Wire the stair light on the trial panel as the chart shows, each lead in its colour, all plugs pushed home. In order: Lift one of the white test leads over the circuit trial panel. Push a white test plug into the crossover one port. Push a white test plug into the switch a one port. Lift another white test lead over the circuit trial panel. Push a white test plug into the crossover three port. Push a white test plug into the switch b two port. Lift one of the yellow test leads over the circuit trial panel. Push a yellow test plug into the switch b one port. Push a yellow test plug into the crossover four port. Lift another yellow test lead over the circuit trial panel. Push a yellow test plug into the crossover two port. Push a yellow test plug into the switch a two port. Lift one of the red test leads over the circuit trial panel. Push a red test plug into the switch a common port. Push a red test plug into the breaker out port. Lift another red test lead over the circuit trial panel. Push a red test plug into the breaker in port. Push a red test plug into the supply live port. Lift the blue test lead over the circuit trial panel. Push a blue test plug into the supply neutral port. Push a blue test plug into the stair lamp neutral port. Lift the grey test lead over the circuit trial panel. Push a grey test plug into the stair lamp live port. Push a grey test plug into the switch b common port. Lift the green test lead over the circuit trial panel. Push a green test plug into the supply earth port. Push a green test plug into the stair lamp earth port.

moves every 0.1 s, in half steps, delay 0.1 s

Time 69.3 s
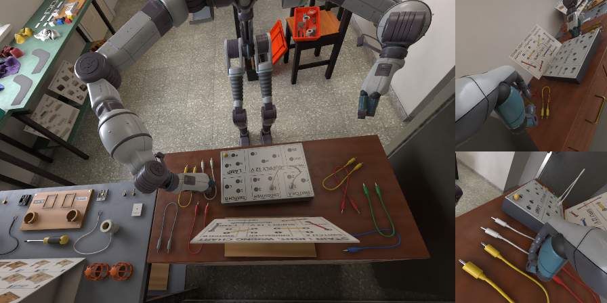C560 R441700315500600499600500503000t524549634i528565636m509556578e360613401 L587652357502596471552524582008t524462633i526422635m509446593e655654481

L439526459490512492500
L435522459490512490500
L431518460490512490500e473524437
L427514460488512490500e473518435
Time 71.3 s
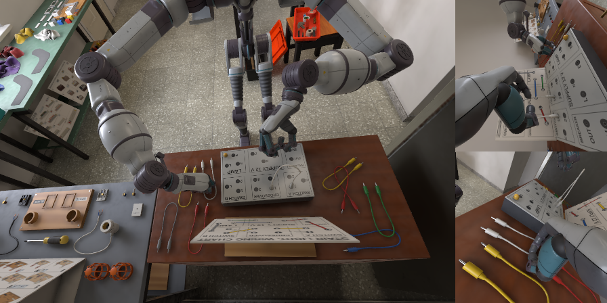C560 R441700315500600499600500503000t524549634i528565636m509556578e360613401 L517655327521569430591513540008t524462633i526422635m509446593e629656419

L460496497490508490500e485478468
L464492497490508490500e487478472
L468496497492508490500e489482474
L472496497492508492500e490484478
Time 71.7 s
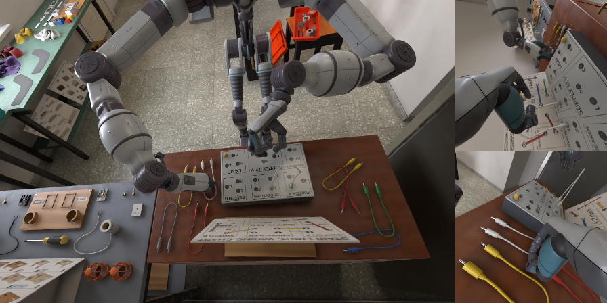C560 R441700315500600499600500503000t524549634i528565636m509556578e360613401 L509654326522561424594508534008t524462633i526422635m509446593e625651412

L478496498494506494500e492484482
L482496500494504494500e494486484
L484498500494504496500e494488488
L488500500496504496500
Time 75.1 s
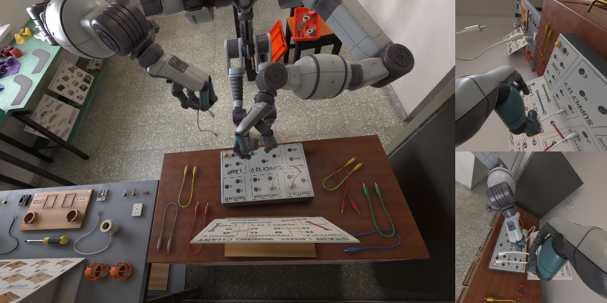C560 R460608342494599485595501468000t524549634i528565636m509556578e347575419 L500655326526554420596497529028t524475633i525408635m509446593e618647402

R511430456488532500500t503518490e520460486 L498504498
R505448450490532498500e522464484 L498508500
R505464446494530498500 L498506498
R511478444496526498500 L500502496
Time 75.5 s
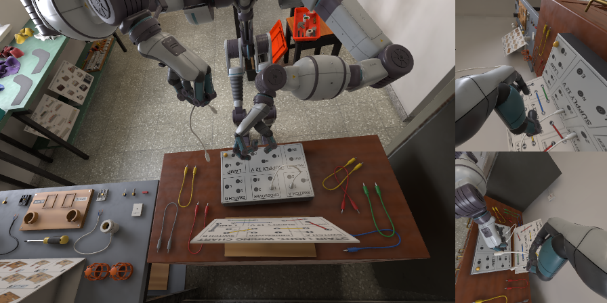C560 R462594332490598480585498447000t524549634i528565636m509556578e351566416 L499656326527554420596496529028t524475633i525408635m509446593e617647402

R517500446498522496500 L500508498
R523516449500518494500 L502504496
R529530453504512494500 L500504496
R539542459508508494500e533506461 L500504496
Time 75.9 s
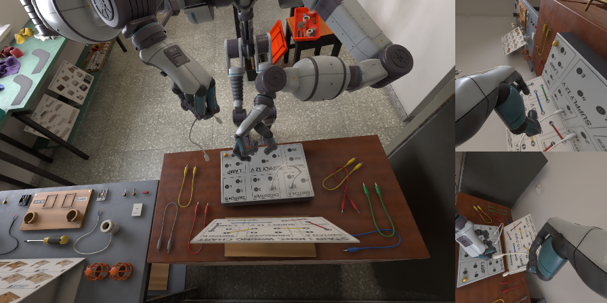C560 R466594322491598482576495435000t524549634i528565636m509556578e357563410 L499657325527554420596496529028t524475633i525408635m509446593e617647402

R553554467510504492500e537510457 L500506496
R561560473510500492500e535514459
R566560483510496492500i503484489 L502502498500500500500
R566558491510494494500 L500506498
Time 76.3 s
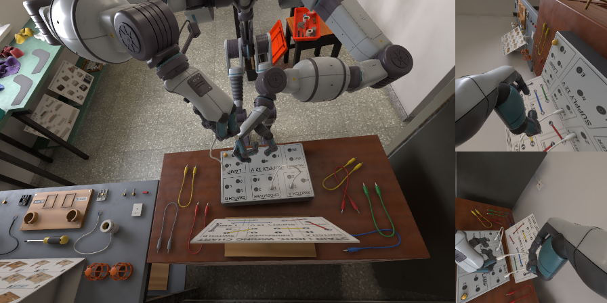C560 R477605315495599490574497433000t524549634i528565636m509556578e365565401 L499657325527554420596496529028t524475633i525408635m509446593e617648402

R562550495508494494500 L500504498
R554542497506496494500i503484489 L500502498
R544534501506496496500e524508479
R534528501506496496500
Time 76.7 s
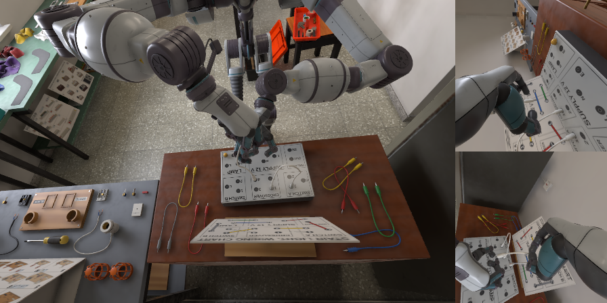C560 R490615315499600497577499436000t524549634i528565636m509556578e372570393 L500658324527554420595496529028t524475633i525408635m509446593e617648402

R524522501
R516520500502498498500
hold
R502502500
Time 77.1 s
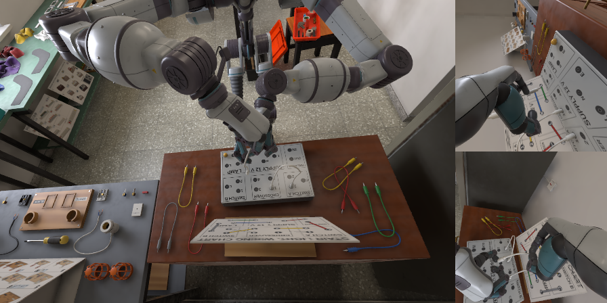C560 R495620315500600499578499437000t524549634i528565636m509556578e376571389 L500658324527554420596496529028t524475633i525408635m509446593e617648402

hold
hold
hold
hold
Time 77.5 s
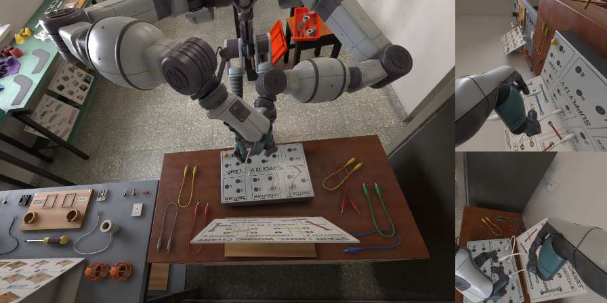C560 R495620315501600499578499437000t524549634i528565636m509556578e376571389 L500658324527554420596496529028t524475633i525408635m509446593e617648402

hold
hold
hold
hold
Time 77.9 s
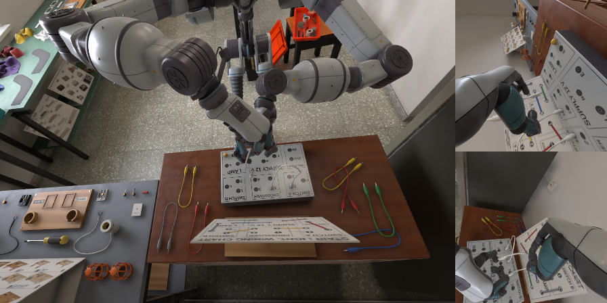C560 R495620315501600499578499437000t524549634i528565636m509556578e376571389 L500658324527554420596496529028t524475633i525408635m509446593e617648402

hold
hold
hold
hold
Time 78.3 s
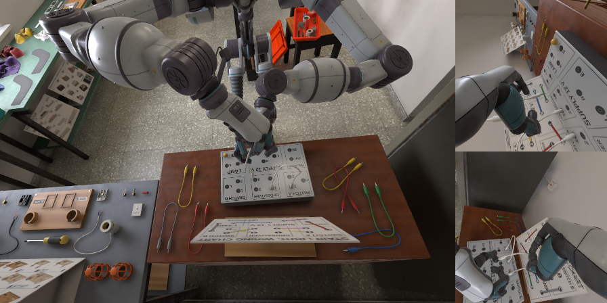C560 R495620315501600499578499437000t524549634i528565636m509556578e376571389 L500658324527554420596496529028t524475633i525408635m509446593e617648402

hold
hold
hold
hold
hold
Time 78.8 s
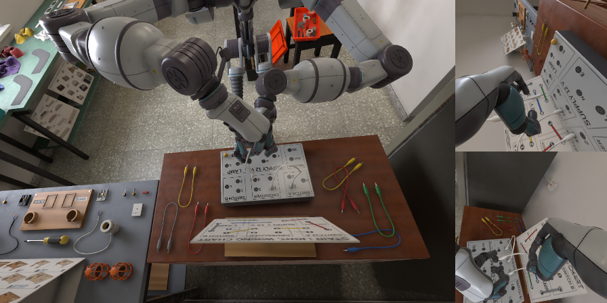C560 R495620315501600499578499437000t524549634i528565636m509556578e376571389 L500658324527554420596496529028t524475633i525408635m509446593e617648402

hold
hold
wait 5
L481518476502500500500t500499500i500501500
L465532447502500502500t500496500i501505500
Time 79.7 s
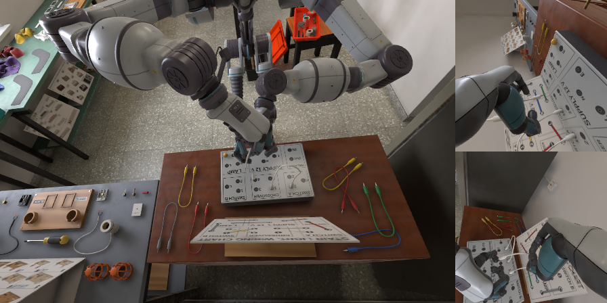C560 R495620315501600499578499437000t524549634i528565636m509556578e376571389 L500658324527554420596496529028t524475633i525408635m509446593e617648402

L468536427502500502500t500495500
L486526426502500502500t500495500i501505500
L497514452i500505500
L502502482i500505500
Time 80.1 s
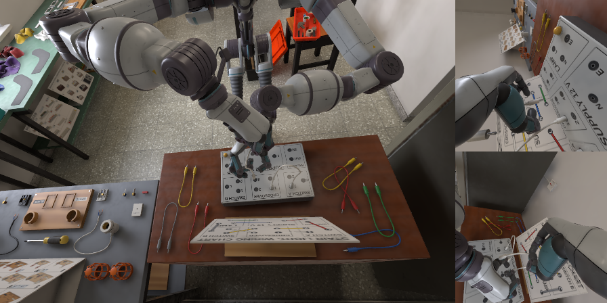C560 R495620315501600499578499437000t524549634i528565636m509556578e376571389 L494664311527556422595496530020t525471633i526413635m509446593e610650398

Lt499498500i500505500
L502498500t500497500i501505500
Lt500497500i501505500
Lt500497500i501505500
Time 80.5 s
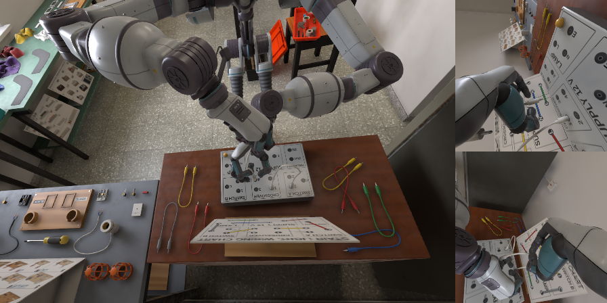C560 R495620315500600499578499437000t524549634i528565636m509556578e376571389 L494665309526556421596497529014t524467634i526420635m509446593e609650398

Lt500497500i501505500
Lt500496500i500505500
Lt500496500i500505500
R500500500 Lt500496500i500505500
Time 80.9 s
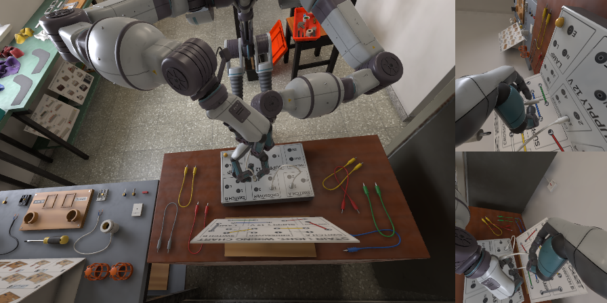C560 R495620315501600499578499437000t524549634i528565636m509556578e376571389 L494665309526556421596497529007t524464634i527426636m509446593e609650398

Lt500496500i501505500
Lt500496500i501505500
Lt500497498i501503498
Lt501490495i502510494m500500497
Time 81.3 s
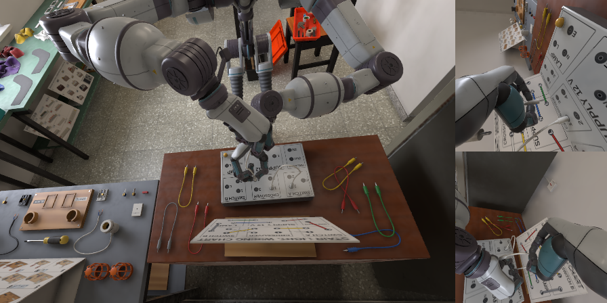C560 R495620315501600499578499437000t524549634i528565636m509556578e376571389 L494665309526556421596497529001t524460634i527431636m509446593e609650398

Lt502483492i503515491m500501496
Lt502482492i503516491m500500496
Lm500500496
Lm500500496
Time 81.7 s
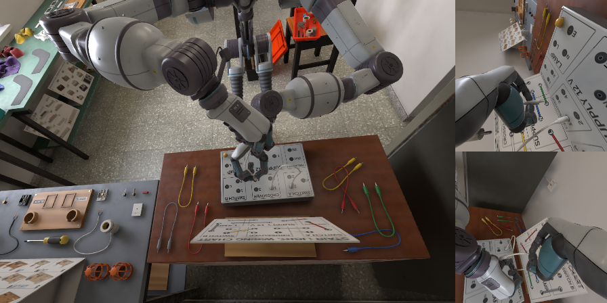C560 R495620315501600499578499437000t524549634i528565636m509556578e376571389 L494665309526556421596497529000t523458633i528433635m509446589e609650398

Lm500500496
Lm500500496
R500504498 L500502500498500502500
R502532490 L502512494492500514500m500500496
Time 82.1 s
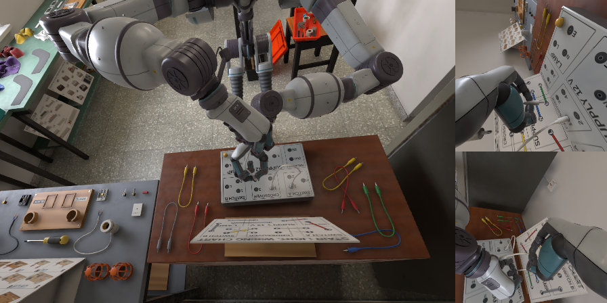C560 R495620315501600499578499437000t524549634i528565636m509556578e376571389 L494665309526556421596497529000t522458633i528433635m509446584e609650398

R504562480 L502526488483500524500
R507580476e512532484 L504550486481500526500
R507574474e512526486 L502558488482500522500m500499498
R504546484 L500542494488502514500
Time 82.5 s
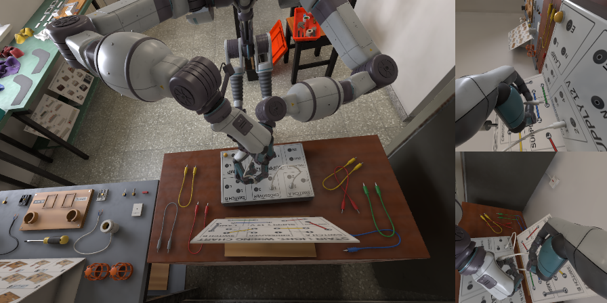C560 R496630312500600499578499438000t524549634i528565636m509556578e378576387 L495669307519552417595512529000t522458633i528433635m509446580e611659405

L498518500
hold
hold
hold
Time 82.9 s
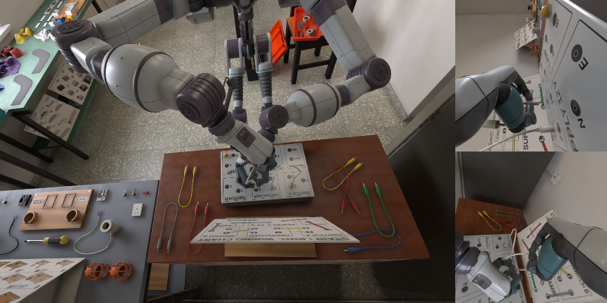C560 R496636310500600499578499437000t524549634i528565636m509556578e379578386 L494675306516549414594519528000t522458633i528433635m509445579e611665411

hold
R500502498 L500500498
L500500498
L500500498
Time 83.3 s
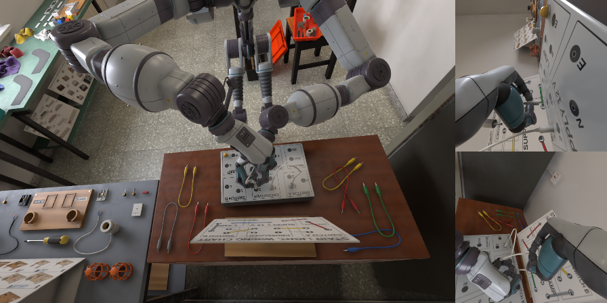C560 R496636310500600499578499437000t524549634i528565636m509556578e379578386 L494675306516549414594519528000t522458633i528433635m509445579e611665411

hold
hold
L500502498
L500506498
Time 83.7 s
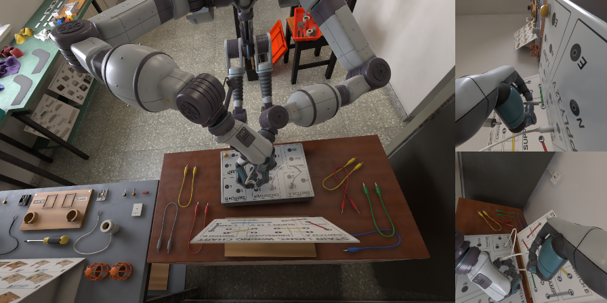C560 R496636310500600499578499437000t524549634i528565636m509556578e379579386 L494675305516549414594519528000t522458633i528433635m509445579e611665411

L500508500
L500510500
L500510500
L500510500
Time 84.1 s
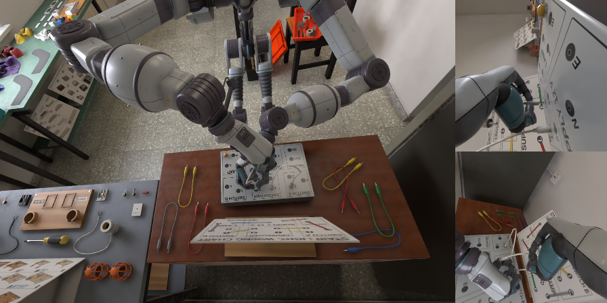C560 R496636310500600499578499437000t524549634i528565636m509556578e379578386 L494676305516549414594519528000t522458633i528433635m509445579e611666411

hold
hold
hold
L500498500e502494496
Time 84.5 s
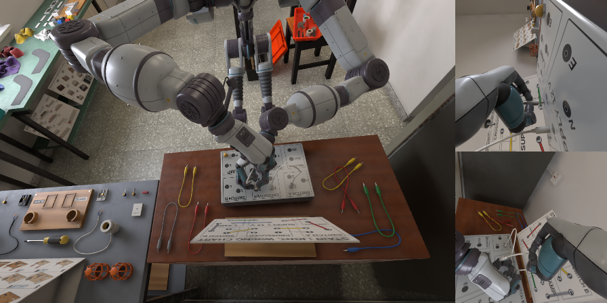C560 R496636310500600499578499437000t524549634i528565636m509556578e379578386 L494677305516549414594519528000t522458633i528433635m509445579e611666411

L500490500e502492494
L500488498e502492494
L500490498e500496496
L500496498e498498498
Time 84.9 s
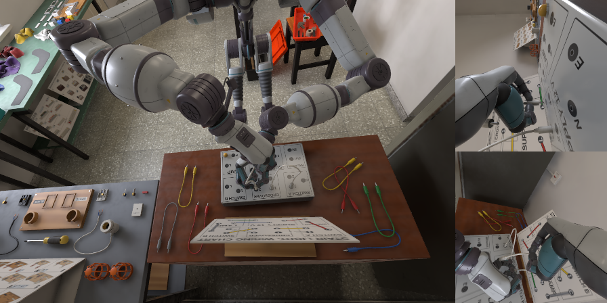C560 R496636310500600499578499437000t524549634i528565636m509556578e379579386 L494675305516549414594519528000t522458633i528433635m509445579e611665410

L498502496e498500498
L498506496e498502500
L500510498e498504502
L500508500e498504504
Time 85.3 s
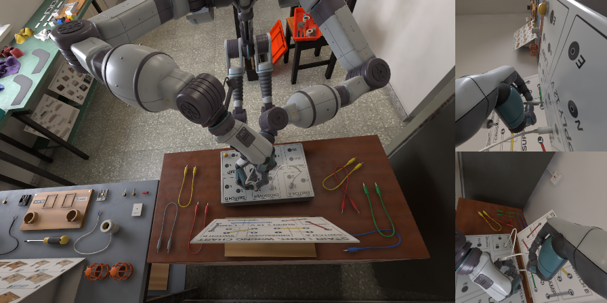C560 R496636310500600499578499437000t524549634i528565636m509556578e379579386 L494676304516549414594519528000t522458633i528433635m509445579e611665410

L500508500e498504504
L500506500e500504502
Le500502500
hold
